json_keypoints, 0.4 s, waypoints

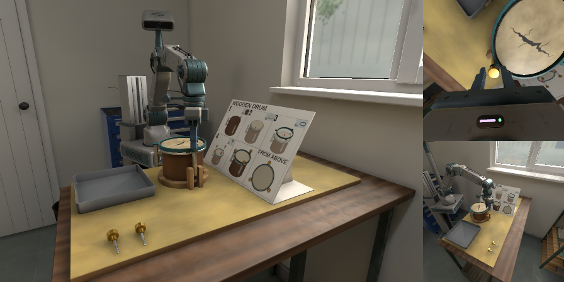R 618 -260 1033, 0 -1 -100, -65 76 -1, 34. Base. Camera 1157 -791 1252, -63 72 -27, 75 66 0
{"arm": {"points": [617.7, -258.7, 1153.3, 635.7, -280.5, 1033.5, 600.2, -239.3, 1033.0]}, "base": [0.0, 0.0, 0.000]}

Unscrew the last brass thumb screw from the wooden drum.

{"arm": {"points": [618.3, -259.5, 1152.6, 611.3, -286.1, 1032.7, 625.7, -233.7, 1032.5]}, "base": [-0.3, 0.0, 0.000]}
